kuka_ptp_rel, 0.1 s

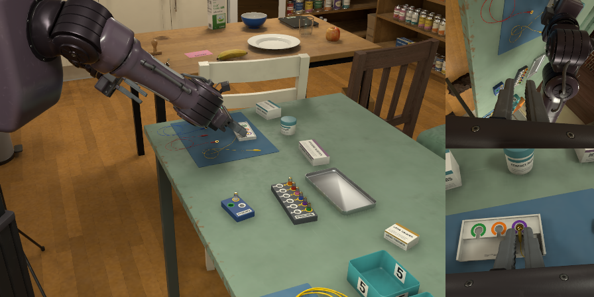R joints 37 37 -56 70 -7 -76 -73, 621 -398 21, 37 -66 -65, -87 -50 0, 9. L joints 51 24 -63 92 -52 1 -12, 466 -136 173, -1 -84 -55, 54 -47 70, 14. Torso joints 774. Camera -760 -753 731, 84 26 -48, 28 -96 -2

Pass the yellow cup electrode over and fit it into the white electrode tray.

R: PTP_REL {A1 -0.10, A2 0.23, A3 0.44, A4 0.61, A5 -0.30, A6 -0.38, A7 -0.09}
R: GRIP(17.7)
